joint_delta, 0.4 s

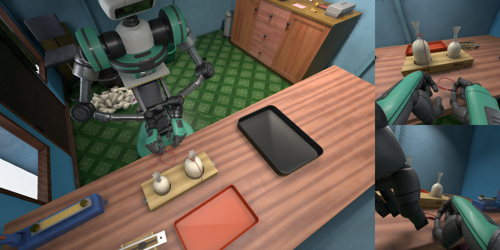R joints 30 39 -75 109 132 80 -52, 488 -114 15, 73 12 -67, 62 -53 58, 0, tips 18 39 107, 19 50 108, 7 45 63, -10 43 56, -22 42 51. L joints 33 26 -57 111 9 -59 82, 470 -60 41, 7 -54 -84, -100 -8 -3, 4, tips 17 -33 107, 18 -61 108, 6 -43 74, -10 -40 66, -21 -39 60. Torso joints 236. Base. Camera 931 -163 796, -55 25 -80, 48 88 -5

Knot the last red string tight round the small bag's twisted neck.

R500501500502500500499500t501508496i502492494m500500500r500500500l501499501 L657522450426736487246500t500500500i500500500m500500500r500500500l501500500 B500500500
